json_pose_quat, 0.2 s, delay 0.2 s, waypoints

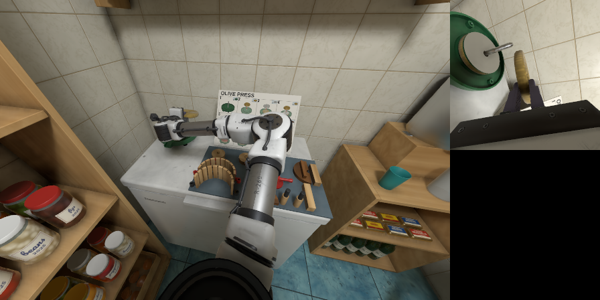R 935 96 196, 95 -17 -26, 24 -11 96, 17. Base. Head -8 41. Camera 254 -12 548, 75 -11 -65, -14 -99 0
{"arm": {"position": [0.935, 0.096, 0.196], "rotation": [0.452, 0.624, 0.490, 0.407], "gripper": 0.017}, "base": [0.000, 0.000, 0.000], "head": [-0.140, 0.714]}

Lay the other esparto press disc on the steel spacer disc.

{"arm": {"position": [0.992, 0.154, 0.196], "rotation": [0.476, 0.489, 0.522, 0.512], "gripper": 0.000}}
